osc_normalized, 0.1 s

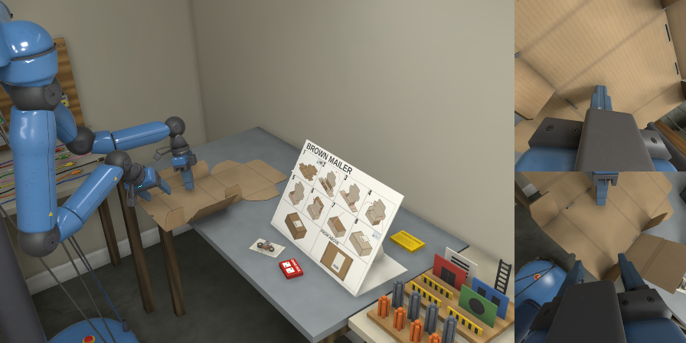R 385 -66 920, 55 24 -80, 74 -59 33, 64. L 552 51 828, 0 -24 -97, -70 -69 17, 0. Base. Camera -142 -1490 1803, 47 73 -49, 82 -57 -6

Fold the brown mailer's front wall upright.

[-0.027, 0.115, -0.056, -0.078, -0.027, 0.159, -0.36, 0.000, 0.000, 0.000, 0.000, 0.000, 0.000, 0.97, 0.000, 0.000, 0.000]
